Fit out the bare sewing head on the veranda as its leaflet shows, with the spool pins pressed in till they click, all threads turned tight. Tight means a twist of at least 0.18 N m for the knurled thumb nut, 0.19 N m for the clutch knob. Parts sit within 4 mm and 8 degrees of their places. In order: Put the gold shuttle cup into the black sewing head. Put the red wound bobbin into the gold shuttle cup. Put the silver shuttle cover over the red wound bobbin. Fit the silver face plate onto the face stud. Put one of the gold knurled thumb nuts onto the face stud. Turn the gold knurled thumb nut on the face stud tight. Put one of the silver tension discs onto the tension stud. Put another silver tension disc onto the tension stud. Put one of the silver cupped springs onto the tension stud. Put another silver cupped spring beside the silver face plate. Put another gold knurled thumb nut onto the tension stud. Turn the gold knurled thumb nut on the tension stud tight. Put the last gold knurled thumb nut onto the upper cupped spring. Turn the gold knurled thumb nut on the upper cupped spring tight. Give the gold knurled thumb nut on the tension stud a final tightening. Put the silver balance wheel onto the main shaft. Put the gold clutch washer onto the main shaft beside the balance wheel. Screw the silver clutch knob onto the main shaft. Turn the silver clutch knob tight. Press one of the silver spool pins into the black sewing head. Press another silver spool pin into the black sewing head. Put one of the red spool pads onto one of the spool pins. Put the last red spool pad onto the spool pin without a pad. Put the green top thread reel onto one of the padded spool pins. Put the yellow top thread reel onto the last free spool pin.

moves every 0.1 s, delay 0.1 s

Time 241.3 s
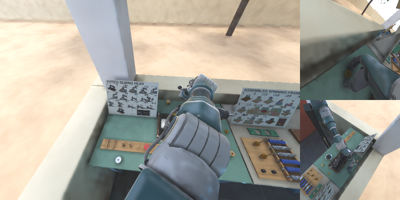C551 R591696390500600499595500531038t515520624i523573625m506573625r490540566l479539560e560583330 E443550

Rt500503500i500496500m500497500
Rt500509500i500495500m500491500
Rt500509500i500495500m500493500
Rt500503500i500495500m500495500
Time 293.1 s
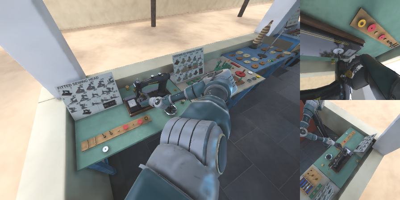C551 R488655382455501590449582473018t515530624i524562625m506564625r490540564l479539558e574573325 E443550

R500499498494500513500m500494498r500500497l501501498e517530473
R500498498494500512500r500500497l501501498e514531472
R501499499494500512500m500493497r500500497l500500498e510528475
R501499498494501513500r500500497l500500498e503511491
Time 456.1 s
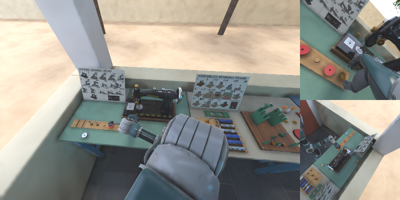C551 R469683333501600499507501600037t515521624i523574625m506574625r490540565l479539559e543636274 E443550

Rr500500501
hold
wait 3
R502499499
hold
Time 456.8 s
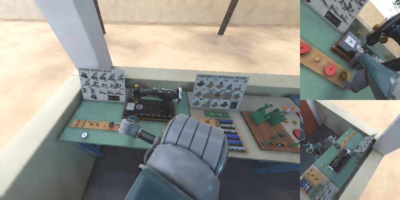C551 R468685333500600499508501600044t515517624i523576626m507576625r490540566l479539560e543636273 E443550

hold
R500500499
hold
R500501499
R500508499
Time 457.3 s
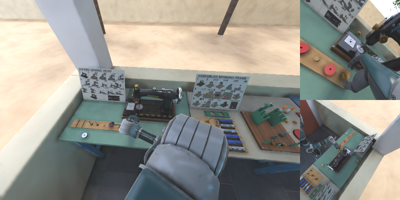C551 R469685333500600499508501600044t515517624i523576626m507576625r490540566l479539560e543636273 E443550

R500516499
R500520499
R500519499
R501512499
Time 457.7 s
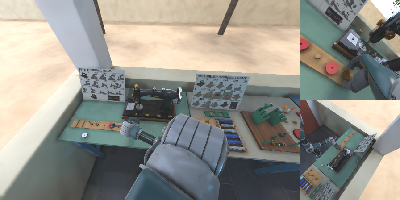C551 R469692333501600499508501600044t515517624i523576626m507576625r490540566l479539560e542636272 E443550

hold
hold
hold
Rt500504500i500497500m500497500
R500499499t500506500i500495500m500492500
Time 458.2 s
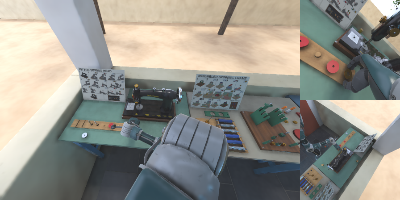C551 R469694333500600499508501600043t515518624i523576626m507576625r490540566l479539560e542637272 E443550

R500498499t500506500i500495500m500495500
Rt500505500i500494500m500495500
Rt500504500i500494500m500496500
Rt500501500i500499500m500499500
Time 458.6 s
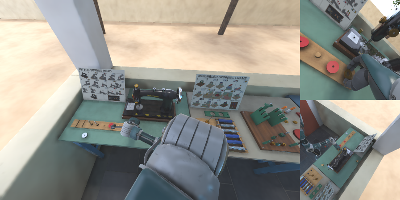C551 R469694333500600499508501600030t515524624i523570626m506569625r490540566l479539560e542637272 E443550

Rt500506499i500497499m500497499r500500498l500500498
Rt500508498i500497499m500497499r500500497l501500497
Ri500496499m500496499r500500497
Rr500500497l501501497
R500498499r500500497
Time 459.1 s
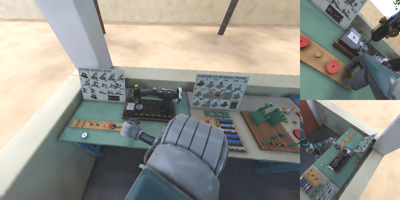C551 R469694333500600499508501600025t515527624i524568625m507567625r490540563l479539557e542636272 E443550

R501489499r500500497l500500498e504498504
R504478498499501501500r500500497l500500498e509497504
R514470497497503505500
R526468495493505508500
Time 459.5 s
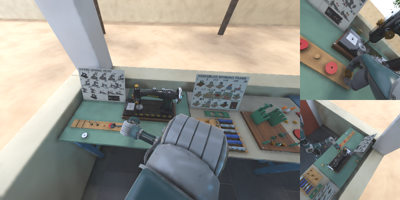C551 R470689333500600499508501600025t515527624i524568625m507567625r490540560l479540555e544636273 E443550

R540471493490507513500r500501499l500501498
R549477491487509516500
R556483490485511518500
R558488490484511519500t501505499r499501499e550474472
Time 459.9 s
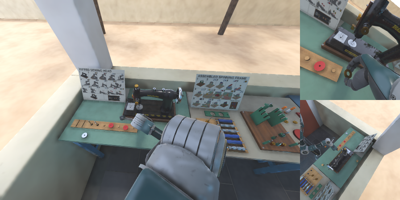C551 R487677330479596484518520596025t515527624i524568625m507567625r490541558l478541552e563629264 E443550

R559491492485512520500e547470472
R559492495485512520500
R558491500486512520500
R557489505488512519500
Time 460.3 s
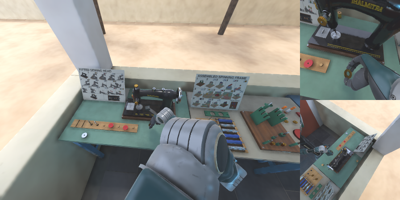C551 R507673328453583471525544587025t516527624i524568625m507567625r490541558l478541552e577620255 E443550

R556487511489512518500
R554486515490512518500
R551485519492512518500
R549484521493512517500
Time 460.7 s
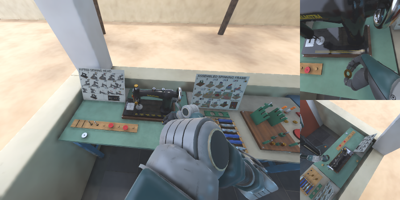C551 R530667332428562470524563573025t516527624i524568625m507567625r490541558l478541552e587610250 E443550

R548483524494512516500
R546483527495511516500
R544483529495511515500
R542482530495511515500
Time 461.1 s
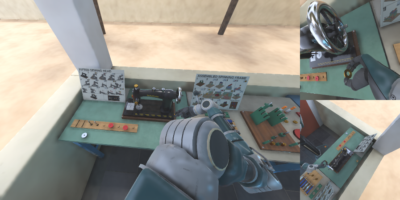C551 R551660343411541480520575563025t516527624i524568625m507567625r490541558l478541552e589608254 E443550

R540481531496512515500
R538481532496512515500
R531481533496512514500
R523481533496511514500
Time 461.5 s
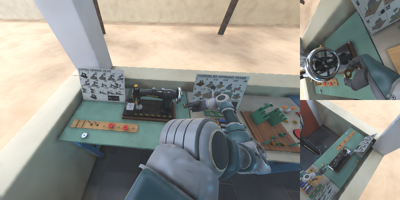C551 R570650358401516496511583555025t516527624i524568625m507567625r490541558l478541552e589606270 E443550

R508485527496509512500
R495489520497507508500
R484493512498504504500
R480496506499502502500
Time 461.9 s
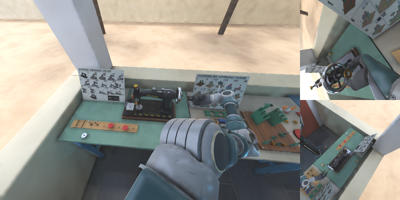C551 R573645368400502506505587550025t516527624i524568625m507567625r490541558l478541552e587606276 E443550

R485499502
R493500500500501500500
hold
hold
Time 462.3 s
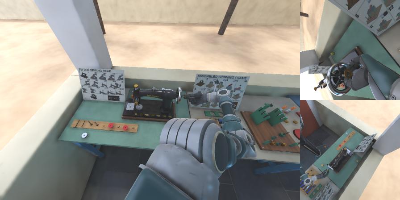C551 R568644370400500509504587549025t516527624i524568625m507567625r490541558l478541552e586608276 E443550

hold
hold
R498499500
R497499500
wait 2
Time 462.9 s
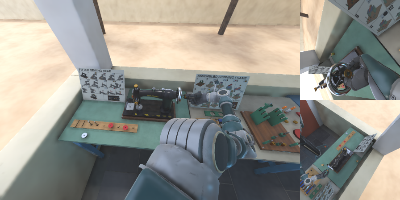C551 R568644370400500509505587549025t516527624i524568625m507567625r490541558l478541552e586608276 E443550

hold
R493499500500499499500
R487498500500499498500
R483499500
R484500500
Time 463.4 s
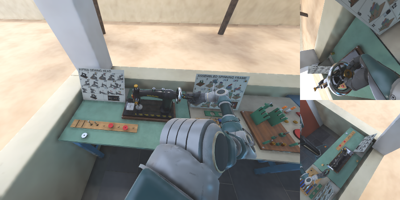C551 R564644370400502508506587549025t516527624i524568625m507567625r490541558l478541552e586608275 E443550

R488500500
R493499500
R495499500
R495499500
